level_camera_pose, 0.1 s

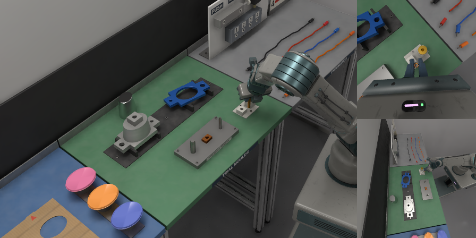R 187 1226 1383, -12 86 50, 97 0 23, 10. Base. Camera 1307, -4 69 72, 100 6 0
R547806596488586550597500523010 B500500500

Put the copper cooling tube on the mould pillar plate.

R546806596488586550597500523000
